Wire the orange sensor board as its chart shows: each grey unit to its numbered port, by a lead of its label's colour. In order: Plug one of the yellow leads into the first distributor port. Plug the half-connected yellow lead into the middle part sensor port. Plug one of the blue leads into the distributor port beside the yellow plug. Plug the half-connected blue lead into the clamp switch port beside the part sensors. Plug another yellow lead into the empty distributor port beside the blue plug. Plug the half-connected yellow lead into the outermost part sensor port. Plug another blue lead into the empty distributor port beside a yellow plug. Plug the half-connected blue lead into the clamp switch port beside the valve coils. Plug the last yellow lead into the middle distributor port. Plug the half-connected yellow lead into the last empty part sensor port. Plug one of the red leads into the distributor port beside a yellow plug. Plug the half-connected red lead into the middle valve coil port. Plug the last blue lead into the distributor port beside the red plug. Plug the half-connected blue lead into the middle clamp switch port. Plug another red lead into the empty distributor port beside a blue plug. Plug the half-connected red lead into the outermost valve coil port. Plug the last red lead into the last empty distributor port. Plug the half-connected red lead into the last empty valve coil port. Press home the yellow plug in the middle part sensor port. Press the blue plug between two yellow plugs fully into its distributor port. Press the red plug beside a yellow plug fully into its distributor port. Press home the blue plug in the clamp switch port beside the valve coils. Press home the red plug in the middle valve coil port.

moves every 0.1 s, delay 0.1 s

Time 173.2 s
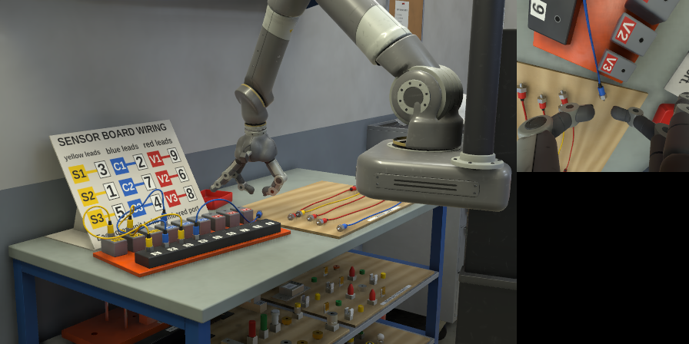C511 R503603699505598517409497541024t500475658i530623658m500523661r470622659e532459633

R500514500503501499500
R499521499504501498500
R499524499505501498500
R500523499504500498500
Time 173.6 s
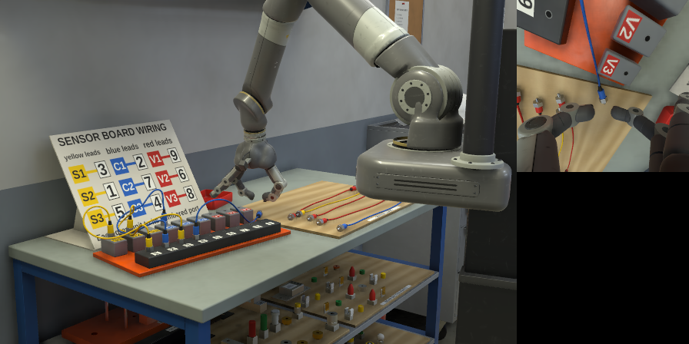C511 R503609699506598521409497542024t500475658i530623658m500523661r470622659e527463632

R500519500
R500516500501500500500
R501513500
R500509500
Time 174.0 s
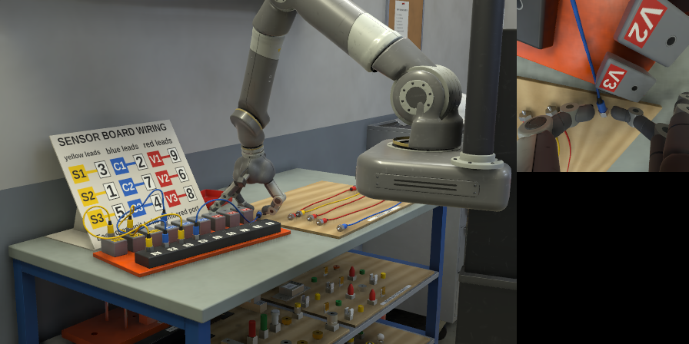C511 R503618699508597524409498542024t500475658i530623658m500523661r470622659e521469632

R500506500
R500503500
R500503500
hold
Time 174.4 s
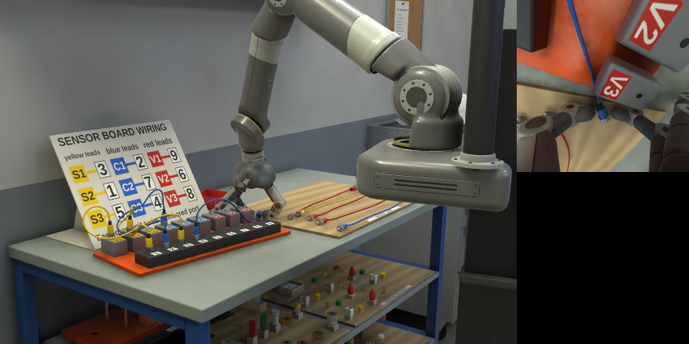C511 R503620699508597524409497542024t500476657i530623658m500523660r470622659e520471633

hold
Rt500504501m500495500r500502498
hold
Rm500495500
Rt500503501m500495500r500503497
Rm500495500
